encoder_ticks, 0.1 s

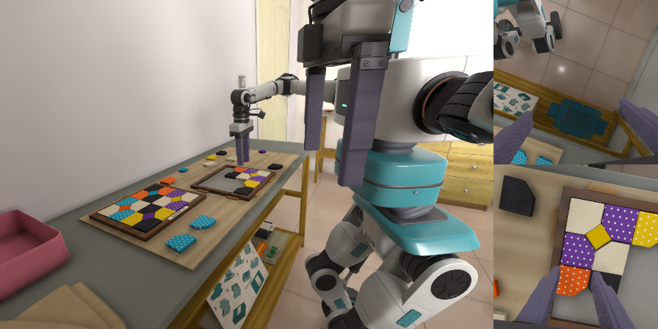R joints 104 59 -108 108 -85 84 -106, 438 -302 872, -1 -2 -100, 46 89 -2, 46. L joints 122 67 -83 118 120 -115 58, 322 300 1081, 0 0 -100, 0 100 0, 128. Torso joints 306. Base. Camera 440 590 1180, -2 -94 -34, -100 3 -4
3235,2725,821,3272,1076,3002,842,46,3438,2813,1098,3392,3416,744,2713,128,306,0,0,2048

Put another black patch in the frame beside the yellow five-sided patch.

3247,2858,832,3388,1069,3002,853,43,3438,2813,1098,3392,3415,744,2714,128,306,0,0,2048
